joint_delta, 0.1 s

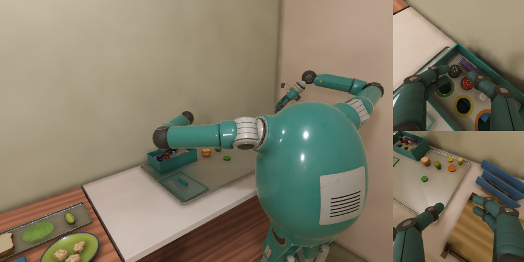R joints 68 82 -41 117 -82 62 -86, 476 -192 256, 41 49 -77, 76 -65 0, 53, tips 0 -36 145, 12 34 147, -12 35 147. L joints 56 74 -49 101 -136 92 7, 522 484 111, 34 54 -77, 86 -51 2, 33, tips 0 25 145, 12 -24 146, -12 -26 147. Torso joints 486. Base. Camera -783 638 689, 90 -24 -35, -28 -96 -6

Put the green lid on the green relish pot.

R500499500499500500500499t500501500i500500500m500499500 L506504503583506511490519t500510500i500490500m500492500
